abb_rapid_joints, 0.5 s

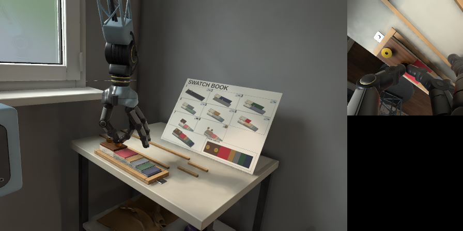R joints -18 43 2 111 -2 27 83, 640 212 878, 0 1 -100, 49 -87 0, 0, tips 0 -11 175, 30 94 176, 0 11 178, -30 98 175. Torso joints 568. Camera 70 -338 1158, 83 50 -24, 53 -84 9
MoveAbsJ [-18.4,42.6,2.0,110.6,-2.4,26.7,82.9], vmax, fine, tool0;
g_MoveTo 0.0;
Set_thumb [0.0,-10.8,174.8];
Set_index [30.3,94.4,175.8];
Set_middle [0.0,11.1,178.1];
Set_ring [-30.3,98.0,175.4];
Set_torso [568.2];

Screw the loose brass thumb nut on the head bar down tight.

MoveAbsJ [-31.3,43.5,-14.0,110.7,20.7,28.3,131.4], vmax, fine, tool0;
g_MoveTo 0.2;
Set_thumb [0.0,9.4,164.0];
Set_middle [0.0,-23.6,157.4];
Set_ring [-30.3,98.2,175.3];
